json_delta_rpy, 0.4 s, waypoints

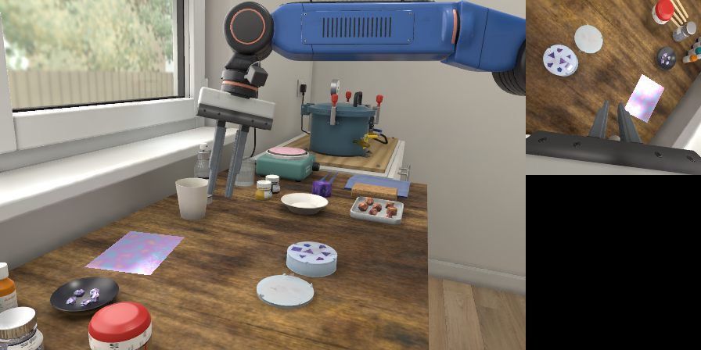R 606 680 106, -9 21 -97, 22 96 19, 21. Camera -45 887 314, 88 -39 -26, -40 -92 4

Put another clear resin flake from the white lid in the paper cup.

{"arm": {"position": {"x": -87.3, "y": -10.8, "z": -21.9}, "rotation": {"roll": -6.8, "pitch": -5.4, "yaw": 27.6}}}
